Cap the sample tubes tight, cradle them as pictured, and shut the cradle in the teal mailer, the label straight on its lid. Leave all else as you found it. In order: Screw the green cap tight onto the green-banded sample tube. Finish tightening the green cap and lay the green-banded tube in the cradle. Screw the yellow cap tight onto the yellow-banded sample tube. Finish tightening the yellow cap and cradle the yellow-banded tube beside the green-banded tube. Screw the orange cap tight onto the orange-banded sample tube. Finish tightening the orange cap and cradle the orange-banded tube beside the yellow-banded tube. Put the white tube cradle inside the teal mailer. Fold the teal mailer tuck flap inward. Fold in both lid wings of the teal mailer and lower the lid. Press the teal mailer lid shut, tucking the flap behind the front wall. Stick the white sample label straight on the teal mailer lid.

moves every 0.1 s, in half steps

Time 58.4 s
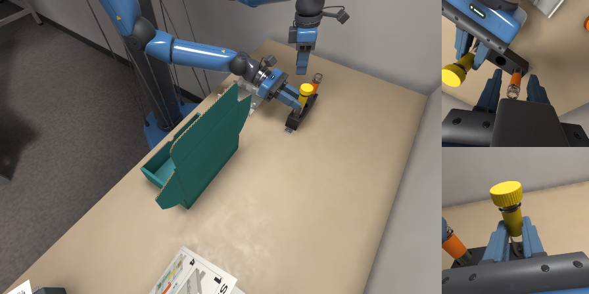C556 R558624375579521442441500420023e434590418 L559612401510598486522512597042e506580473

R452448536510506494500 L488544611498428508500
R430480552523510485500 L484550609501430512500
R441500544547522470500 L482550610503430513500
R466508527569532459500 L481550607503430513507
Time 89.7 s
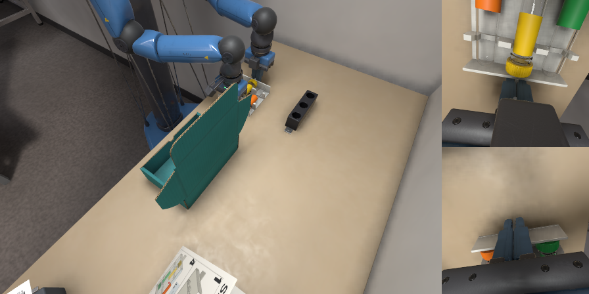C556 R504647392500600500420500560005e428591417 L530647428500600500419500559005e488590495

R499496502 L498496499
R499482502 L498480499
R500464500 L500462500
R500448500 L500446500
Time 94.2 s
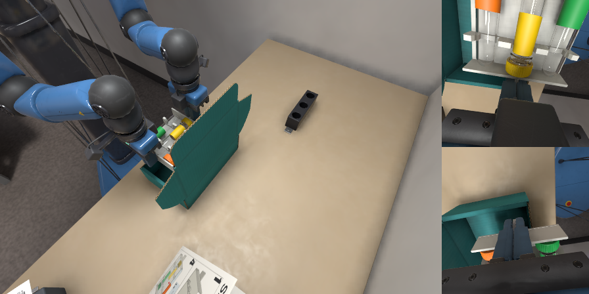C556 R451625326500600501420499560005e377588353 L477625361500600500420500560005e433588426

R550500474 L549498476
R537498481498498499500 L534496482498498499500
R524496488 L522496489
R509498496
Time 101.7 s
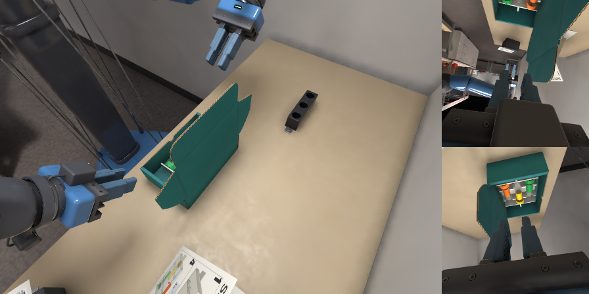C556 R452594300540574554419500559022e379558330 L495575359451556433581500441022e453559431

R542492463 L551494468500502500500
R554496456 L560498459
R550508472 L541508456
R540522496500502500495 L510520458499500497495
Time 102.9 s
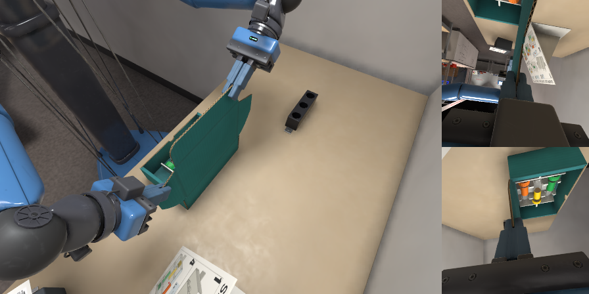C556 R468602297540575553420500560002e390551324 L501582341450556434580500440006e462552421

L491504500490500488500
L487506503482500475500
L483508507470500462500
L479512510462500451500
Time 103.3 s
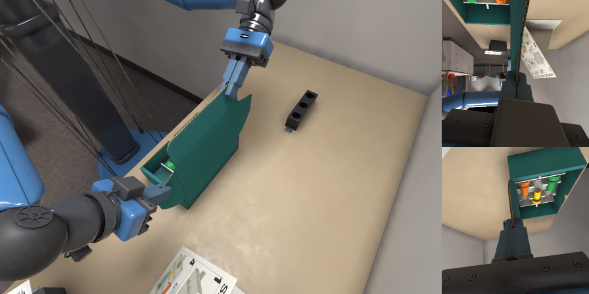C556 R468602297540575553420500560002e390551324 L500582342458555428579482441006e454558427

L478516509458500447500
L479520510456500446500
L480524508457500444500
L484528505459500445500
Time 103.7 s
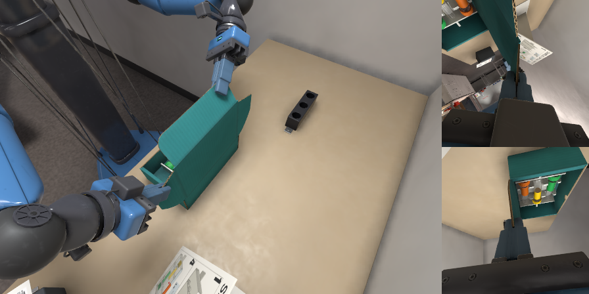C556 R468602297541575553420501560002e390551324 L495584346482540410557430457006e437565438

R503506504502500501500 L487530503459500445500
R503506504 L491530500458500447500
L492530498460500448500
L495528497461500449500
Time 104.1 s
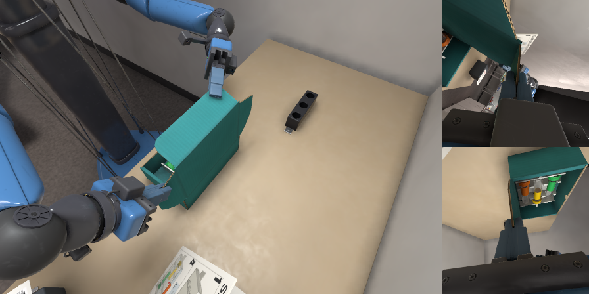C556 R468602297541575553420500561002e390551324 L493589348494515401521404484006e428567443

L496526495462502451500
L497526494464502452500
L500524491464500452500
L501524489466500453500
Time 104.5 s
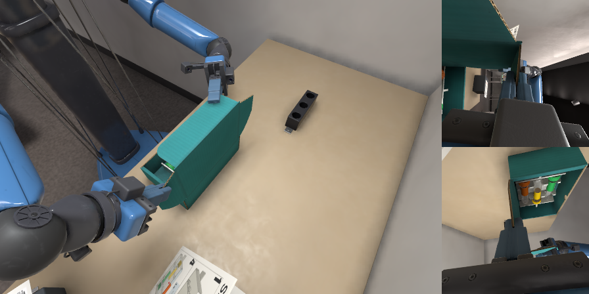C556 R468602297540575553420500560002e390551324 L493594348495489401484402512006e433566440

L501520489471502460500
L501514489478502468500
L500506491489500483500
L497500492499500497516
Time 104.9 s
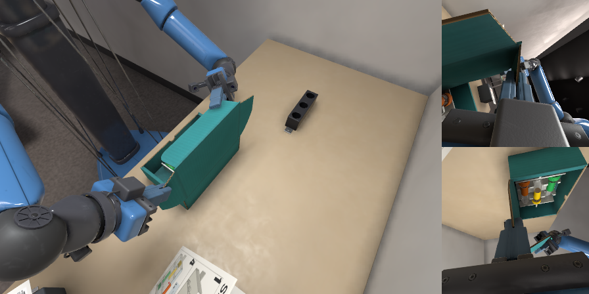C556 R468602297540575553420500560002e390551324 L494597347491474404463411527006e445562433

L494494495512502515500
L490486497524502533524
L490480502533502544500
L492476507539502551500
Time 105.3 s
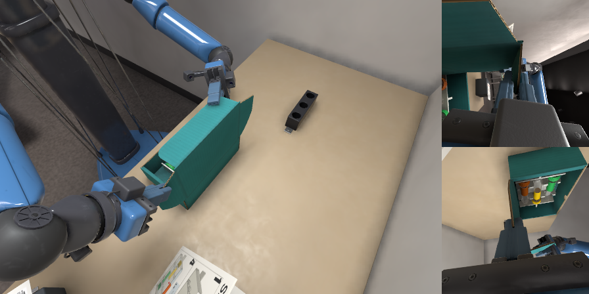C556 R468602297540575553420500560002e390551324 L493595347493485401478404516012e433566440

L501478525533498544500
L507482542523498530500
L513484554518504509500
L519484559519512490500
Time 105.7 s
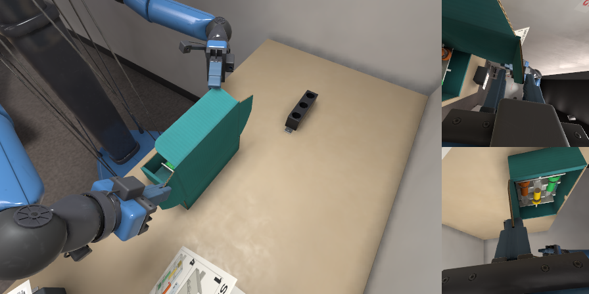C556 R468602297540575553420501560002e390551324 L493590356494508401505400492030e425567445

L524490549520522461500
L532498530517532432500
L537504519514538417500
L539506516512540412500
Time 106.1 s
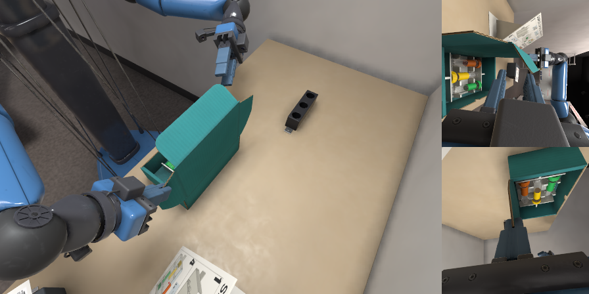C556 R468602297540575553420500560002e390551324 L500589364482527406458411482030e434566443

L539506516513542414500
L539506516512544416500
L540504509510552424500
L539504498510564433497
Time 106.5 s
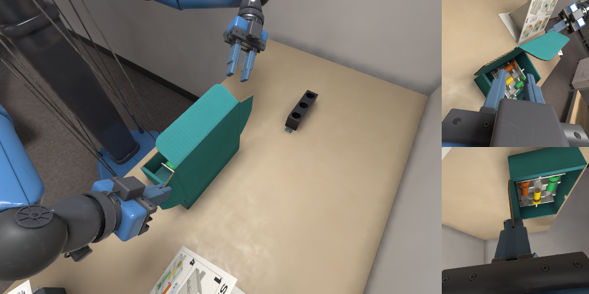C556 R468602297540575553420500560002e390551324 L508591367474549417410456501030e447563439

L540504492510572438500
L540504492511574443494
L530512486510564454500
L515522479508550463490
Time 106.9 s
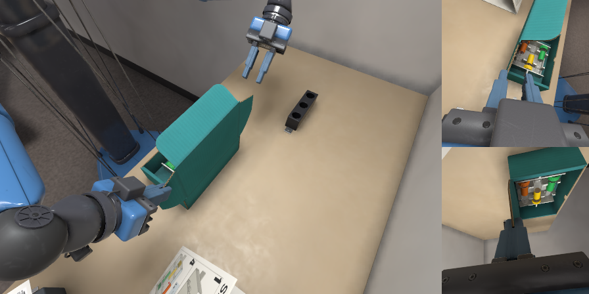C556 R468602297540575553420500560002e390551324 L516592365461569439413493548024e465553430

L498534474505530478500
L484540469
L481540472501502498500
L484534478501500498480
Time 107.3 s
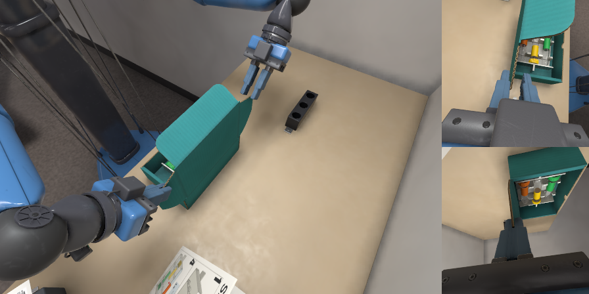C556 R468602297540575553420500560002e390551324 L514600359460574447420500560020e466551425

L489522486
hold
L497506496
hold
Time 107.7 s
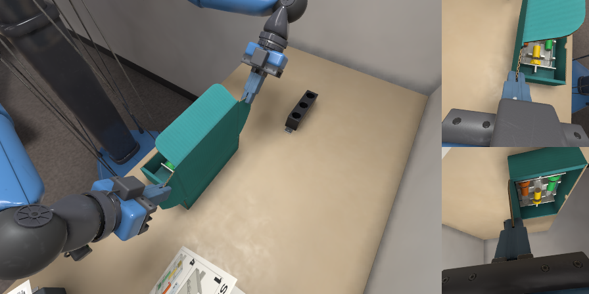C556 R468602297540575553420501560002e390551324 L513602357460575447420501560002e465551424

hold
R499506506499504497500 L494508499498494499500
R493506510498512495500 L490508502496486495500
R487506516496522491500 L483508507492476494500
R484508519495532488500 L478510509489466490500
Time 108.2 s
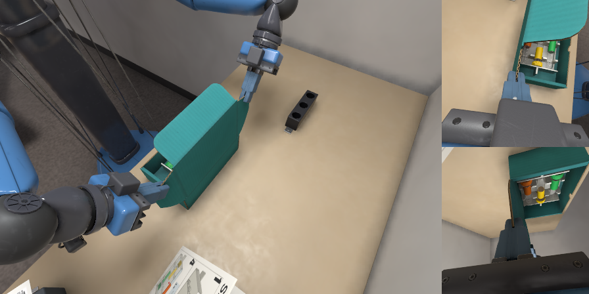C556 R467602298548574547426505567002e384556330 L511602359468574441415505552002e458556428

R481510524496542487500 L473510509487456491500
R480510526497552485500 L470512509486448493500
R481512528499560484500 L468514506485440494500
R484512530502564483500 L466514505483434498500
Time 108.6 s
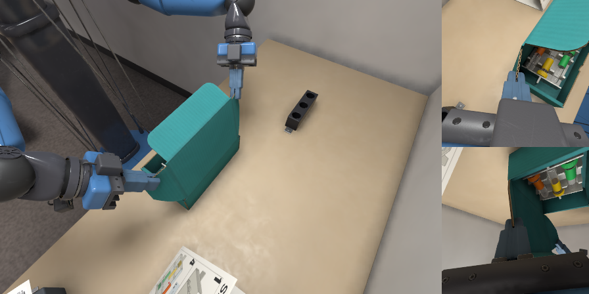C556 R462604303570568521459515590002e366566349 L505603362500568427402515515002e434566440

R486514531505566482500 L465516502482432500500
R489514530506566480500 L466516500482432500500
R492512528506558483500 L471514499482442500500
R495512522507548486500 L477514497486452502500
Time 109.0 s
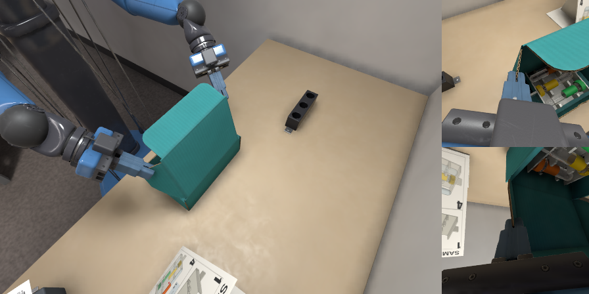C556 R459606310581556484510515598002e347567366 L498606363539556427408515463002e412567453

R500510518506538488500 L482512495487460503500
R498510517506534489500 L484510496487466503500
R499508515506528492500 L486510497490472502500
R500508513506522492500 L488508498492476503500
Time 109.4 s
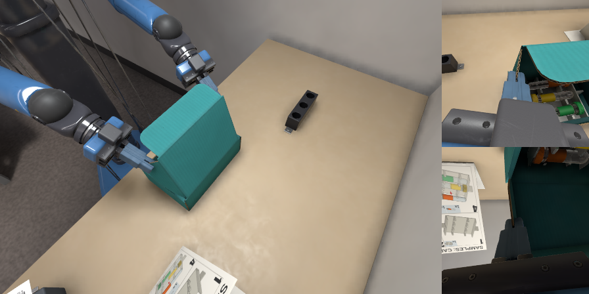C556 R458607313579548463538509592002e340566368 L495607362558548435422509438002e408566459

R501506512506520492500 L490508497492478503500
R500508513505520494500 L490508497492480503500
R500508513505522491500 L488510498490480502500
R500510513506522489500 L488510498488478501500
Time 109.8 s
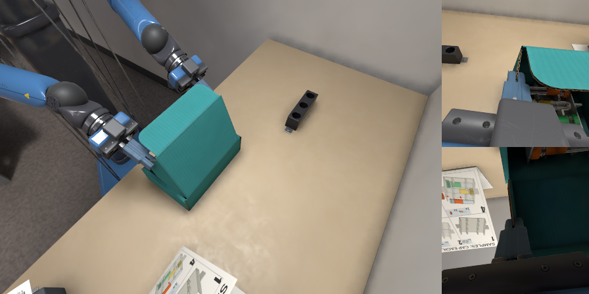C556 R458608315575543450554504584002e338566366 L493608361569543441434504425002e410566461

R499510515506520489500 L488510498488478501500
R497510514504518488500 L487512500489480499500
R496512512501514489500 L488514501490484497500
R496512512499510488500 L489514503489490494500
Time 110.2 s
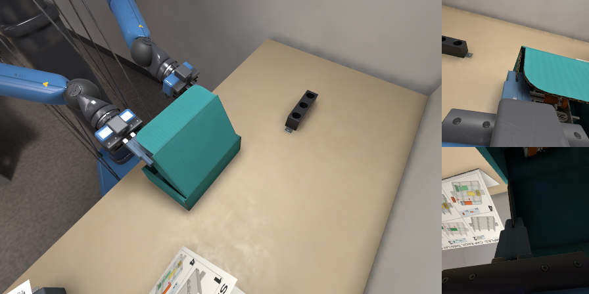C556 R457610317571535439566497575002e339566363 L490610361578535449446497416002e413566461

R494514511497504489500 L491514504490494493500
R493514510494500490500 L490514506493498492500
R492514507494498490500 L490514506494500490500
R492514507494498490500 L493514505494500490500
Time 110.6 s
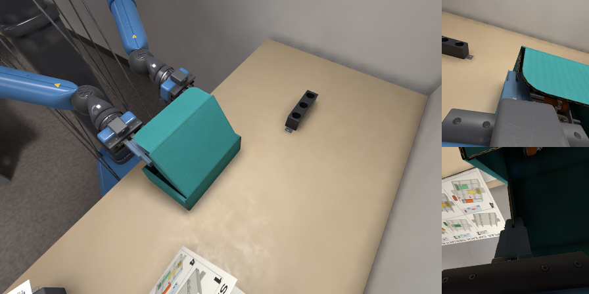C556 R456612319573525436567494574002e339566363 L488612363582525448447495415002e413566462

R492514507493498492500 L493514505494500490500
R493514505493498492500 L493514505494502490500
R493514505491498491500 L493514505495502488500
R493514505491496491500 L494514503495502488500
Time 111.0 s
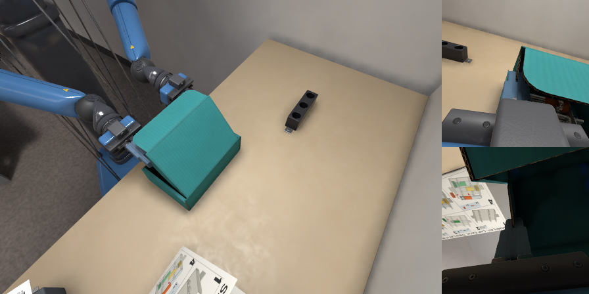C556 R454615320575514435566494575002e341566362 L487615364583514446446495416002e414566461

R493514505491496491500 L495514504495502488500
R495516506491498491500 L495514504495502488500
R495516504491498491500 L495514504495502488500
R495514504490496493500 L496514503495502488500
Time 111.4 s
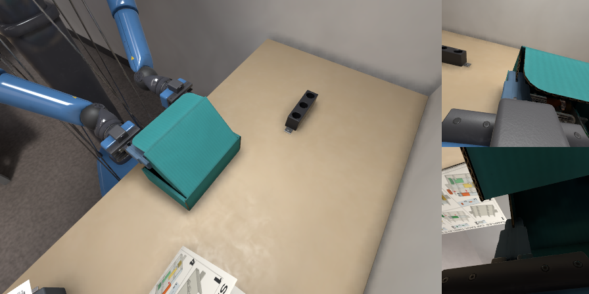C556 R453618321577503436564495577002e344567362 L485618365583503444444495417002e415567457

R496512503492496494500 L497510501496502491500
R498510504496498495500 L497508501497500494500
L498504499500500496500
R499502502500498500500
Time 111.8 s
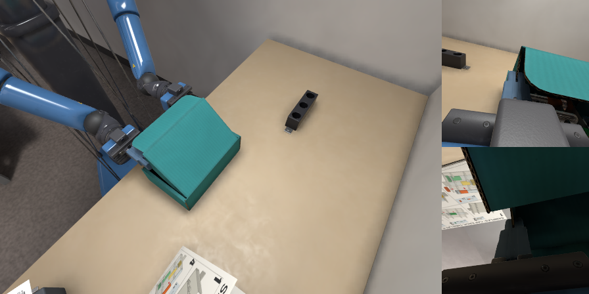C556 R452619321577496437563495578002e348567362 L485620366582496443443496418002e417567454

hold
hold
R502502501499498502520
hold
R502500501
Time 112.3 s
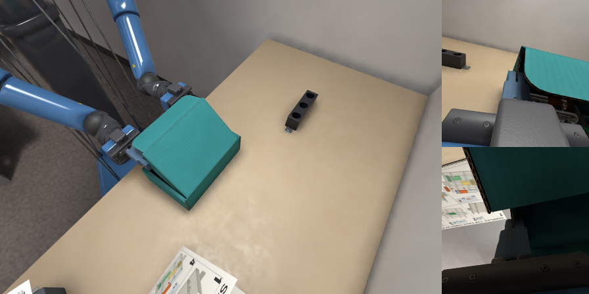C556 R452620321578496437563496578002e348567362 L485620366582496443443496418002e417567454

R502500501502500501500
hold
hold
R498500499
R483500511
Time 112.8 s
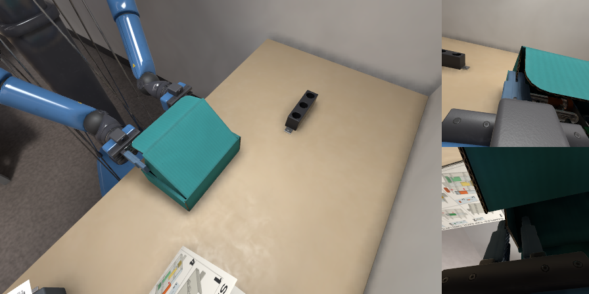C556 R452620322578497437563496578022e348567362 L485620366582497443443497418002e416567454

R465502525
R446500517
R434496497501500498500
R434486462506506492500
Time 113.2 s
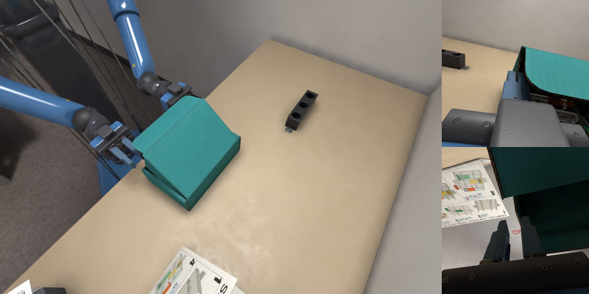C556 R443620325578497437563495578022e337566361 L485620365582497443443497418002e416567454

R448472426516512486500
R479454424531522475500
R510442442545534465500
R530442468552536464500
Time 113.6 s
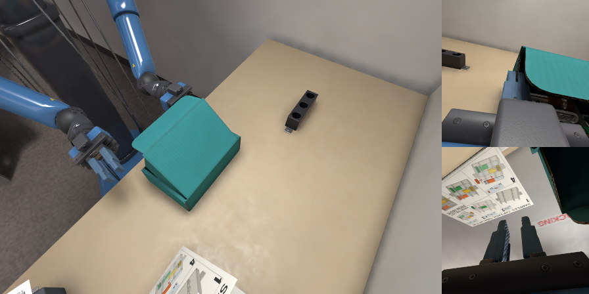C556 R434612311569498427570473566022e332565365 L485620365582497443443497418002e416567454

R538454497556530470500
R539464516556528475500
R544466527562528476500
R550468537571528476509
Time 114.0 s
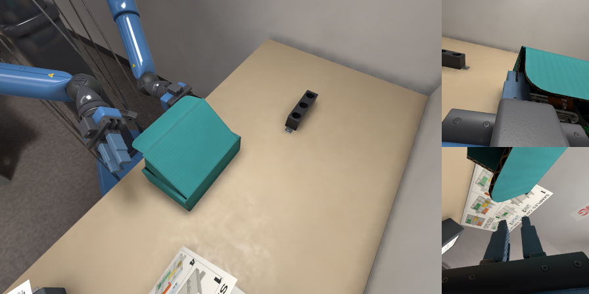C556 R442602311551519416571435529022e338566361 L485620365582497443443497418002e416567454

R554476548579528487500
R554490557583524500500
R552504565587516515516
R550516573590508531500
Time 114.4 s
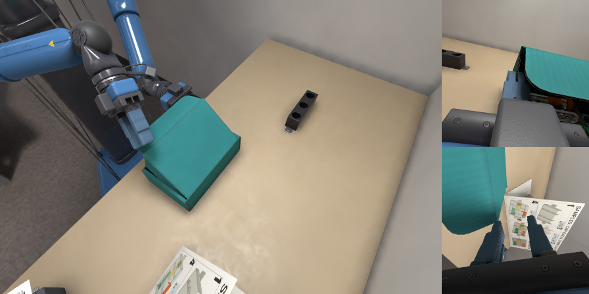C556 R455598324535570438568435466043e355567361 L485620365582497443443497418002e416567454

R549520579592500541513
R546520580592498545500
R542518576582498542508
R536518566561500538500
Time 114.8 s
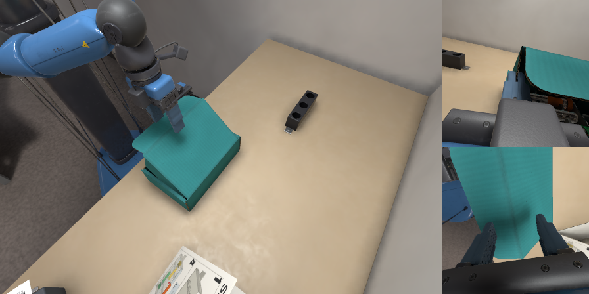C556 R465602340511599490580485442063e384562357 L485620366582497443443497418002e416567454

R527522552535500532500
R520526535509502522500
R511526522490502511500 L500500500500500500518
R501522512485500494500
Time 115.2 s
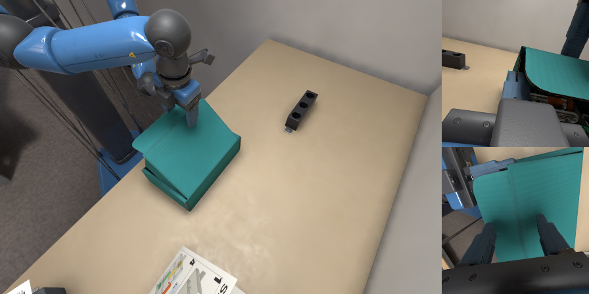C556 R471607351490599510580513441064e397556356 L485620365582497443443497418002e416567454

R493518505486500484497 L492500507
R492514503488500480500 L475502518
R496510500489500486500 L463502533504496500500
L465502550517490502500
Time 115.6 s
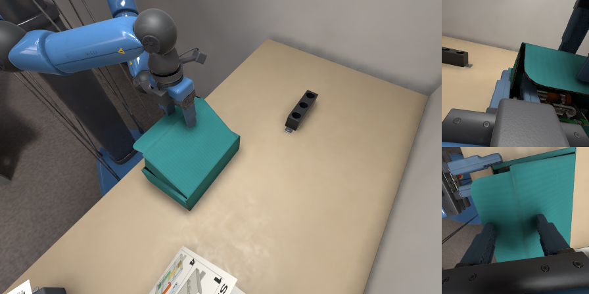C556 R469611352502600499580498440063e389560359 L480620369583498444444498417020e416567459

L485502560534480504500
R502502501498502499500 L514500559550472503500
L538500549558474505500
L547500536557482511500
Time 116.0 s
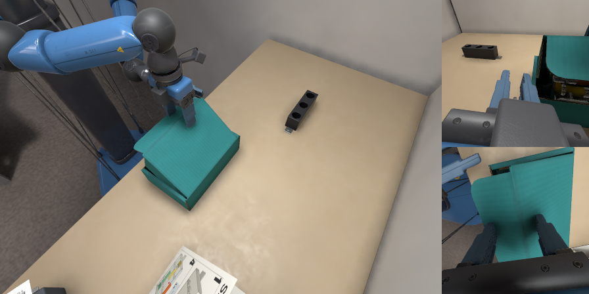C556 R470611352503600497580496440061e389561359 L482620382591517462458526413020e414565469

L550498521554492517496
L553498511551500519500
L553498498544510520494
L549500485535520520500
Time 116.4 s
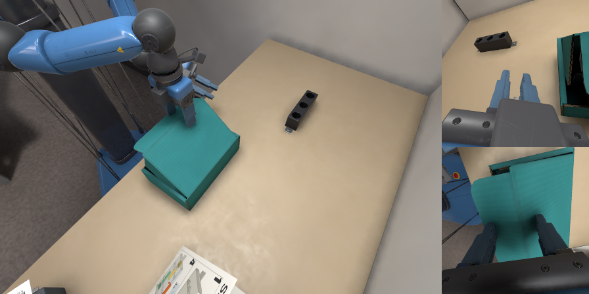C556 R470611352503600497580496440061e389561359 L493620385587543474453551428020e409565466

L546500476528524519500
L546500472527526518500
L544502471526530516496
L542504470525536513500
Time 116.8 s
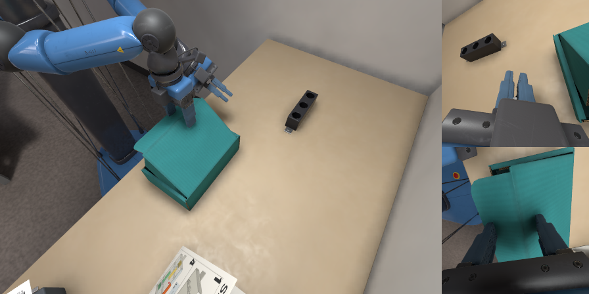C556 R470611352503600497580496440061e389561359 L504620379574560468433555450009e411566457

L542506467525540513500
L540506467524542515500
L537506463520546517500
L535508462518554518500
